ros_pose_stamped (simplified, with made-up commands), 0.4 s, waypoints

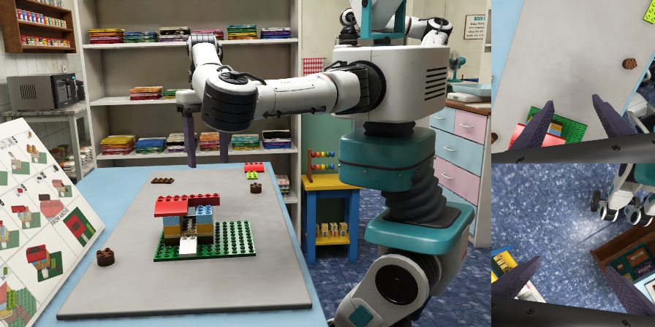R 341 -377 1081, 0 0 -100, 0 100 0, 128. L 338 370 982, 0 0 -100, -32 -95 0, 76. Base. Camera -353 1082 1222, 61 -75 -25, -78 -62 -3
right_pose: {position: {x: 0.3407, y: -0.3770, z: 1.0805}, orientation: {x: 0.001, y: 1.000, z: -0.001, w: 0.000}}
right_gripper: {position: 0.1280}
left_pose: {position: {x: 0.3381, y: 0.3704, z: 0.9819}, orientation: {x: -0.987, y: 0.161, z: 0.002, w: 0.002}}
left_gripper: {position: 0.0756}
base: {forward: 0.0000, left: 0.0000, turn_left: 0.000}

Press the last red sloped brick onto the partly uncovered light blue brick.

right_pose: {position: {x: 0.3408, y: -0.3772, z: 1.0803}, orientation: {x: 0.001, y: 1.000, z: 0.000, w: 0.000}}
left_pose: {position: {x: 0.3913, y: 0.2382, z: 0.9584}, orientation: {x: -1.000, y: -0.025, z: 0.002, w: -0.001}}
